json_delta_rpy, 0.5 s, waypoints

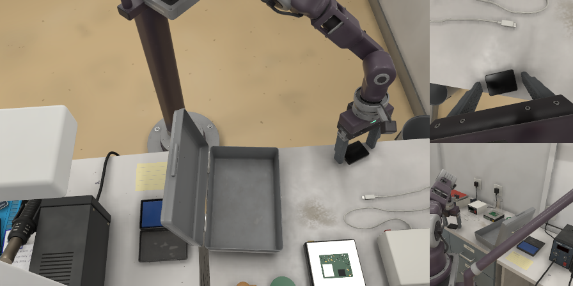R 704 22 18, 17 -7 -98, -38 -92 0, 86. Camera 753 -514 824, -36 35 -87, 74 67 -4

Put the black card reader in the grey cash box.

{"arm": {"position": {"x": 0.1, "y": 0.0, "z": 0.4}, "rotation": {"roll": 0.0, "pitch": -0.1, "yaw": 0.0}, "grip": 0.46}}
